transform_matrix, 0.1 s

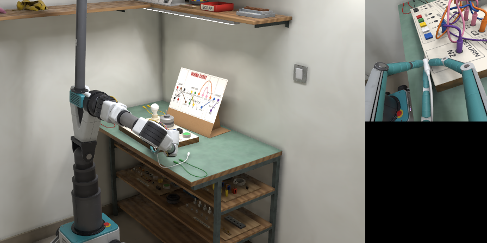R 365 -128 859, 14 87 -47, 65 -44 -62, 12, tips 0 -13 199, 12 5 200, -9 6 198. Base. Camera -1061 -2292 1935, 57 75 -34, 79 -61 0
matrix: 0.748 0.649 0.142 0.365 0.218 -0.441 0.871 -0.128 0.627 -0.620 -0.471 0.859; gripper: 0.012; thumb: 0.000 -0.013 0.199; index: 0.012 0.005 0.200; middle: -0.009 0.006 0.198
base: 0.000 0.000 0.000

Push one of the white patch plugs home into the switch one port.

matrix: 0.746 0.650 0.144 0.365 0.217 -0.442 0.870 -0.128 0.629 -0.618 -0.471 0.860; gripper: 0.000; thumb: 0.000 -0.011 0.199; index: 0.009 0.004 0.198; middle: -0.008 0.005 0.198
base: 0.000 0.000 0.001
